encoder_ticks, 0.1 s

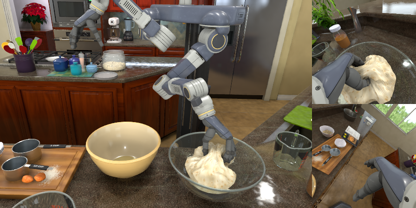R joints -56 92 49 81 -91 -99 20, 531 -96 1329, 0 14 -99, 71 -70 -10, 96, tips 15 -12 123, 21 106 124, 4 106 125, -13 107 122, -28 104 102. L joints -31 44 81 102 -61 -68 61, 422 480 1029, 37 10 -93, 39 -92 5, 36, tips 14 -20 124, 20 -70 126, 4 -72 127, -12 -91 122, -29 -105 101. Torso joints 729. Camera 982 764 1479, -65 -65 -40, -71 70 2
1408,3098,2607,2965,1007,918,2279,96,15,-12,123,21,106,124,4,106,125,-13,107,122,-28,104,102,1701,2551,2967,3206,1350,1271,2742,36,14,-20,124,20,-70,126,4,-72,127,-12,-91,122,-29,-105,101,729

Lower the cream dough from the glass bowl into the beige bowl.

1406,3096,2608,2969,1008,919,2278,96,15,-12,123,21,106,124,4,106,125,-13,107,122,-28,104,102,1736,2614,2899,3253,1308,1209,2676,19,18,-55,112,20,-48,119,4,-57,121,-12,-87,122,-28,-105,101,730
